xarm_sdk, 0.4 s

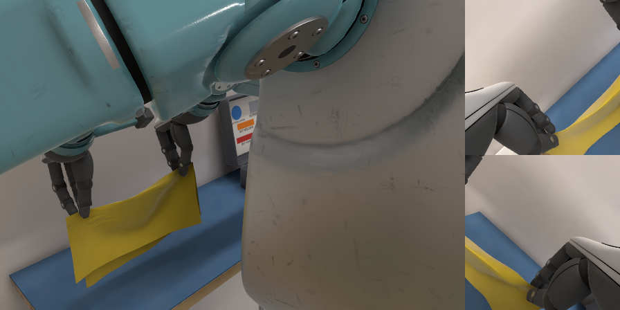R 408 22 197, 0 0 -100, 100 -3 0, 0, tips 16 29 124, 20 44 123, 5 44 124. L 413 214 198, 0 0 -100, -100 3 0, 0, tips 16 -29 124, 21 -43 123, 5 -42 123. Base. Camera -121 426 488, 64 -67 -38, -73 -68 -3
right.set_servo_cartesian([408.0, 22.3, 197.4, 179.9, 0.2, 88.4])
right.set_gripper_position(0)
right.move_thumb(15.9, 29.2, 123.6)
right.move_index(19.6, 43.6, 123.0)
right.move_middle(5.1, 43.7, 124.2)
left.set_servo_cartesian([413.3, 213.9, 198.1, -179.8, 0.0, -91.7])
left.set_gripper_position(0)
left.move_thumb(16.0, -28.9, 123.8)
left.move_index(20.9, -43.4, 123.1)
left.move_middle(4.7, -42.0, 123.0)
base.move(0.0, 0.0, 0.0)

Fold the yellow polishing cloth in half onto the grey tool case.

right.set_servo_cartesian([408.0, 22.4, 197.3, 179.9, 0.1, 88.4])
right.move_thumb(16.9, 45.9, 118.4)
right.move_index(19.4, 34.2, 118.3)
right.move_middle(5.1, 40.7, 122.0)
left.set_servo_cartesian([413.3, 213.9, 197.8, -179.9, 0.0, -91.7])
left.move_thumb(17.0, -46.4, 118.5)
left.move_index(19.6, -34.5, 118.7)
left.move_middle(4.7, -40.4, 121.8)
base.move(0.0, -0.3, 0.0)
